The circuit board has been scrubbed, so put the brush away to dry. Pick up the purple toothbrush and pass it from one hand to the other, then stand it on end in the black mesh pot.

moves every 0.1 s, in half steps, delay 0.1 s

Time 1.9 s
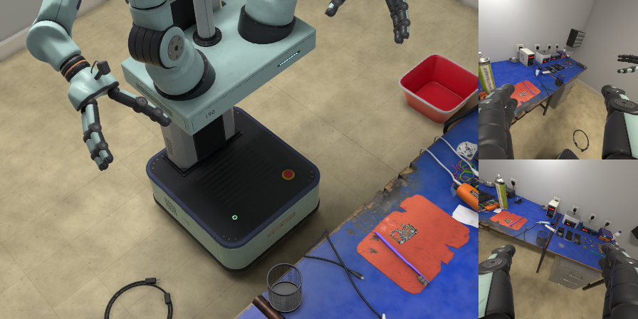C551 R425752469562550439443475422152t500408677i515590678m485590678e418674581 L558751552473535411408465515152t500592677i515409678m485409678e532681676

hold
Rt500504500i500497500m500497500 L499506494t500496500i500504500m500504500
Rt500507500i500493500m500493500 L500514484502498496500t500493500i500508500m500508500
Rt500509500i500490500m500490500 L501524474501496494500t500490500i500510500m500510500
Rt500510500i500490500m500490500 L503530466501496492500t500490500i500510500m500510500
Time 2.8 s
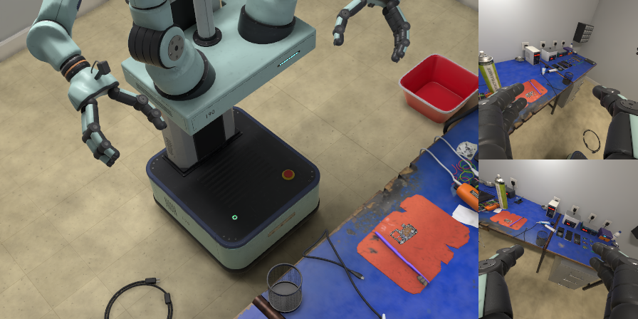C551 R425752469562550439443474422122t500425677i515570678m485570678e418674581 L558761540481540411404473509123t500575677i515429678m485429678e538680666

Rt500507500i500490500m500490500 L500548442506488481500t500493500i500511500m500511500
Rt500508500i500489500m500489500 L501544446508490483500t500493500i500511500m500511500
Rt500508500i500489500m500489500 L499540450509490485500t500492500i500511500m500511500
Rt500509500i500489500m500489500 L499538452509490485500t500492500i500511500m500511500e504498435
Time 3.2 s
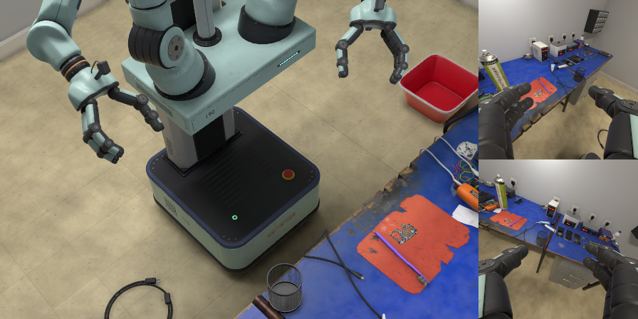C551 R425752469562550439443474422101t500434677i515558678m485558678e418674581 L559771527492547412401485501101t500566677i515442678m485442678e543680653

Rt500509500i500489500m500489500 L499538452509490485500t500491500i500511500m500511500e493496428
Rt500509500i500488500m500488500 L501538448509490485500t500491500i500511500m500511500e482498421
Rt500509500i500488500m500488500 L501542446510490483500t500491500i500512500m500512500e471500412
Rt500508500i500488500m500488500 L500546442512490481500t500492500i500512500m500512500
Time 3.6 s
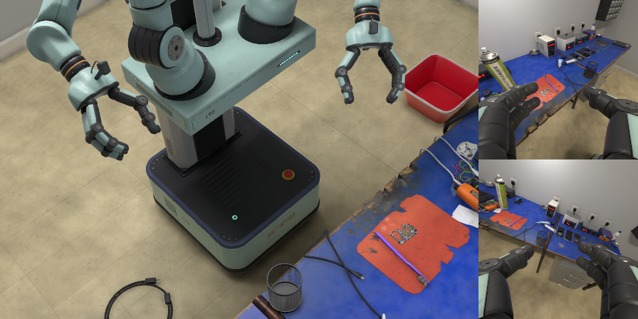C551 R425752469561550439443475422076t500445677i515544678m485544678e418674581 L559780517502553415400495494077t500555677i515456678m485456678e542680638

Rt500509500i500489500m500489500 L502546436512490481500t500491500i500512500m500512500
Rt500510500i500495500m500495500 L501548434514488482500t500490500i500506500m500506500
Rt500511500i500495500m500495500 L501550432514488482500t500489500i500506500m500506500
Rt500511500 L501550432514490482500t500489500i500504500m500504500
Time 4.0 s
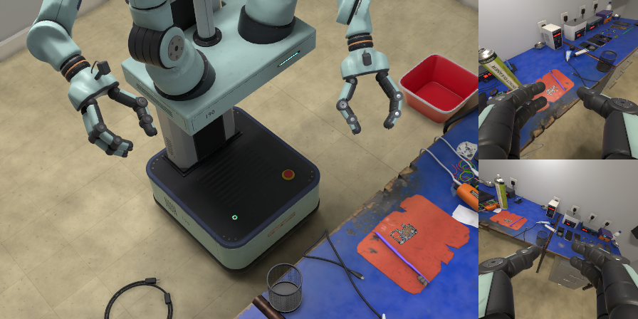C551 R425752469561550439443474422054t500457677i515533678m485533678e418674581 L559790504515560422401508488054t500544677i515468678m485468678e532681616

Rt500507500i500499500m500499500 L501552432512490483500t500489500
Rt500507498i500493498m500493498 L501552434512490483500t500494500
Rt500501500i500499500m500499500 L502552436511490485500t500498499
Rt500503500 L502552436509490485500t500497500
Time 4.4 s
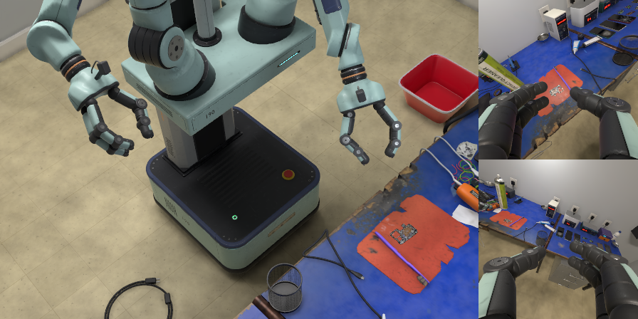C551 R425752469561550439443474422038t500467676i515528677m485528677e418674581 L560802490527565429404521483039t500533677i515471678m485471678e516688593

Rt500508498i500495499m500495499 L502554438507492485500t500497500
Rt500500501i500501500m500501500 L502554438506492483500
Rt500500501i500500501m500500501 L504556439507492485500
Ri500503501m500503501 L504556441507492487500
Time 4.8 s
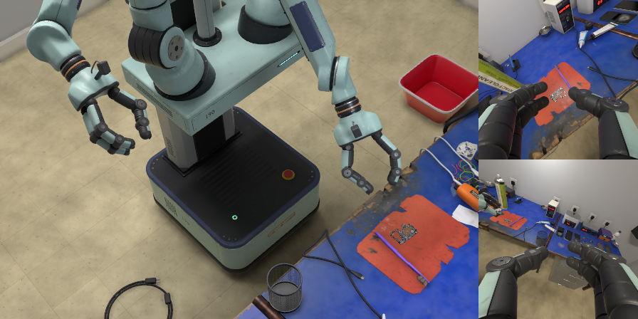C551 R425752469561550439443474422035t500470676i515527677m485527677e418674581 L561813477537566435408532480036t500530677i515471678m485471678e500702575

L507552449505494489500e444586441
L508548455505496489500e457580452
L508544461e476568460
L509542465500498498500
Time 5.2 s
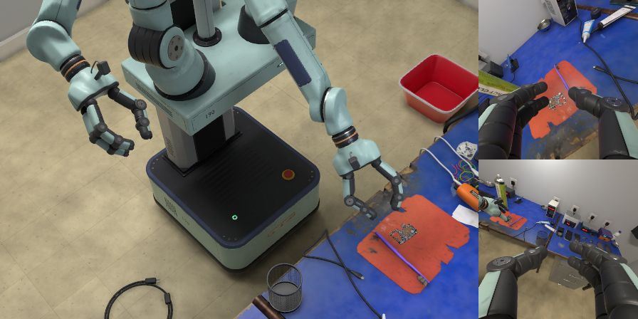C551 R425752469561550439443475422037t500469677i515529678m485529678e418674581 L562824466544566440411540478036t500530677i515471678m485471678e489719563

L509536473
L508534479
L507528485
L505522487e495530486
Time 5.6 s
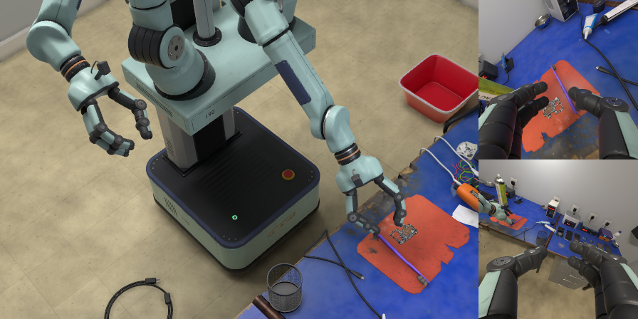C551 R425752469562550439443475422037t500469677i515529678m485529678e418674581 L564832461545566440411540477036t500530677i515471678m485471678e489729557

L505516491
L503512494
hold
hold
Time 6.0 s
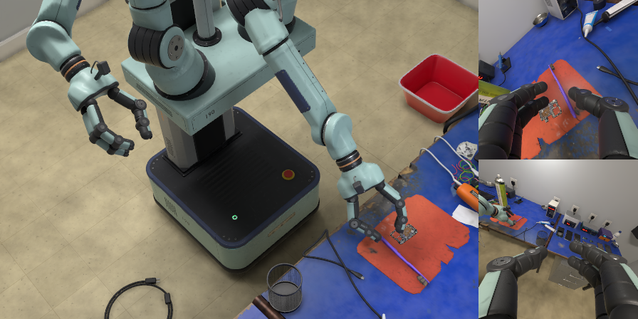C551 R425752469562550439443475422037t500469677i515529678m485529678e418674581 L565835459545566440411540477036t500530677i515471678m485471678e489734555

hold
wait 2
L502510498t500496500i500504500m500504500
L504520496t500494500i500507500m500507500
L506528495t500494500i500506500m500506500e491534489
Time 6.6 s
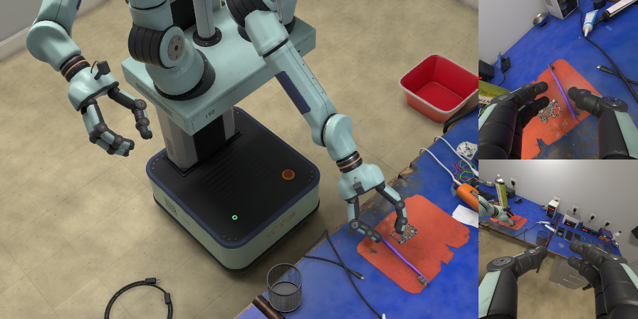C551 R425752469562550439443475422037t500469677i515529678m485529678e418674581 L565837459545566440411540477032t500528677i515473678m485473678e489735554

L505528493t500494500i500506500m500506500
L503528494t500495500i500506500m500506500
L505524493t500496499i500504499m500504499
L506522495t500498500i500502500m500502500
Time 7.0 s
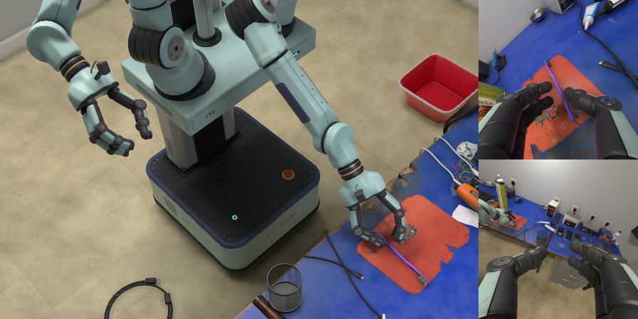C551 R425752469562550439443475422037t500469677i515529678m485529678e418675581 L566843458545566440411540477017t500520677i515481678m485481678e488741552

L504518496t500499500i500501500m500501500
L502514498
L502510498t500498500i500502500m500502500
L502506498t500495500i500505500m500505500
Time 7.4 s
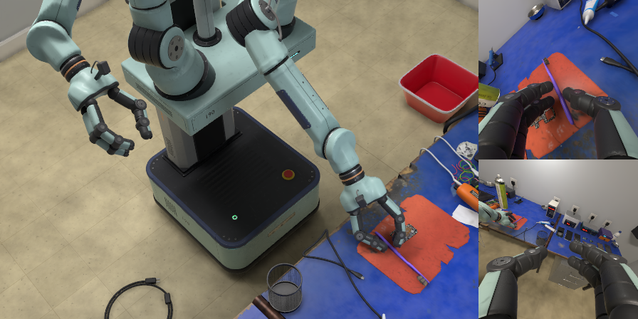C551 R425752469562550439443475422037t500469677i515529678m485529678e418674581 L567846457545566440411540477014t500519677i515482678m485482678e489745551

Lt500495500i500505500m500505500
L502504500t500495500i500505500m500505500
Lt500495500i500505500m500505500
Lt500495500i500505500m500505500
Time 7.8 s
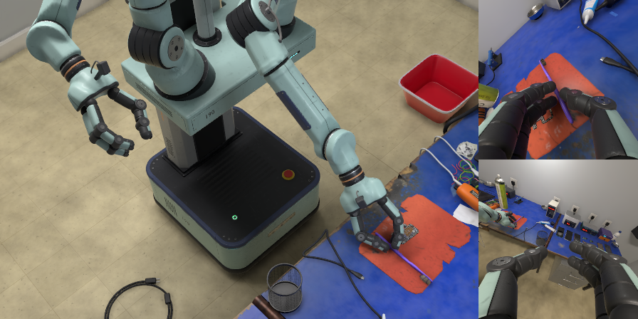C551 R425752469562550439443475422037t500469677i515529678m485529678e418674581 L567847457545566439411540477003t500513677i515488678m485487678e489746550

Lt500501500i500506500m500501500
Lt500501500i500506500
Li500506500
Lt500494498i500503498m500506498
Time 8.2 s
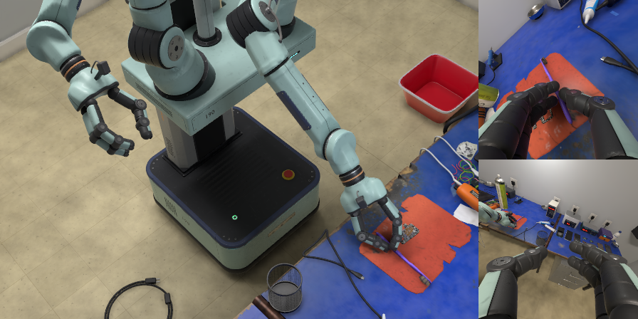C551 R425752469562550439443475422037t500469677i515529678m485529678e418674581 L567847457545566440411540477000t500512677i515494679m485488679e489746550

Lt500489495i500505496m500510496
Lt500487494i500506496m500512495
Lt500491496i500504498m500510496
L500492500
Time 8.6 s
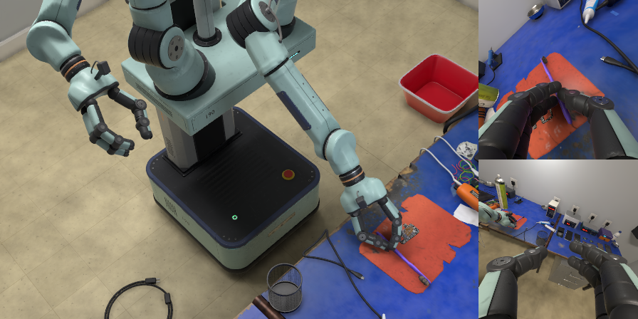C551 R425752469562550439443475422037t500469677i515529678m485529678e418674581 L567847457545566440411540477000t500509675i515497676m485489679e489746550

L500484500
L500474500
L500470500
L500466500
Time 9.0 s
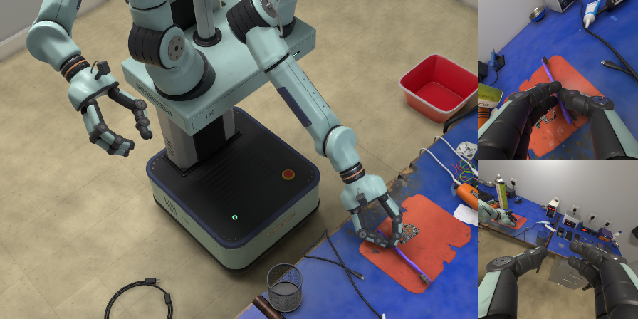C551 R425752469562550439443475422037t500469677i515529678m485529678e418675581 L567843457545566440411540477000t500509676i515497677m485489679e489744551

L500466500
L500476500t500491496i500504498m500511496
L500484500t500490496
hold
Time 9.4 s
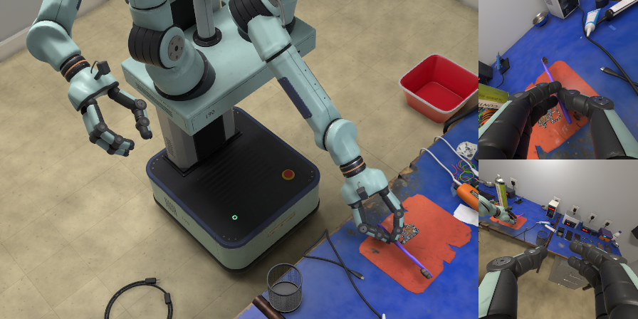C551 R425752469562550439443475422037t500469677i515529678m485529678e418674581 L567837457545566440411540477000t500509676i515497676m485489679e491738553

Li500505498
Lm500512495
Lt500490496
hold
Lt500489495i500506497m500513495
